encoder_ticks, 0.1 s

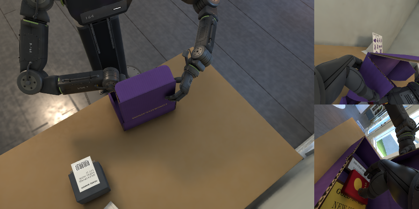R joints 43 33 -74 112 41 -49 -10, 426 21 51, 28 4 -96, 17 98 9, 35, tips 11 16 104, 18 63 105, 3 63 105, -10 64 102, -23 65 92. L joints 35 53 -50 102 109 -33 18, 496 101 167, -23 -86 -45, -97 25 2, 53, tips 11 4 104, 18 -65 105, 4 -58 105, -10 -59 102, -23 -58 92. Torso joints 735. Base. Camera 943 -168 1038, -42 21 -88, 44 90 1
2533,2424,1210,3319,2515,1490,1938,35,11,16,104,18,63,105,3,63,105,-10,64,102,-23,65,92,2449,2652,1476,3211,3292,1677,2258,53,11,4,104,18,-65,105,4,-58,105,-10,-59,102,-23,-58,92,735,0,0,2048

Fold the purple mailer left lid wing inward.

2521,2425,1206,3296,2520,1524,1923,37,21,14,105,18,64,105,3,63,105,-10,64,102,-23,66,92,2480,2667,1424,3228,3231,1738,2363,49,13,3,105,17,-65,105,4,-53,105,-10,-54,102,-23,-53,92,735,0,0,2048
